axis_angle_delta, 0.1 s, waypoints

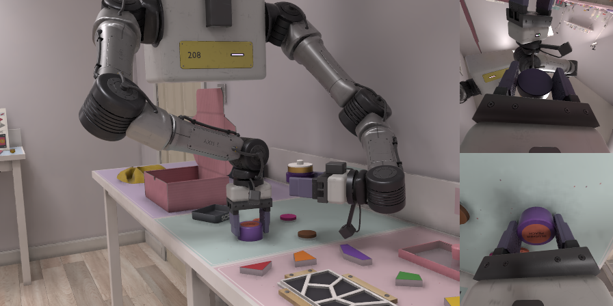R 306 -29 844, 0 0 -100, -17 -99 0, 59. L 425 34 960, -79 -61 0, 61 -79 0, 58. Base. Camera 1272 -516 1165, -90 41 -13, 42 91 -3

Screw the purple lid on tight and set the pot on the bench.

right position: 0.7 0.3 6.3; rotation: 0.00 0.01 1.00 4.8; gripper: 4.9
left position: 0.0 0.0 0.0; rotation: -0.61 -0.26 -0.75 0.1; gripper: 4.9
base: -0.1 0.0 0.0
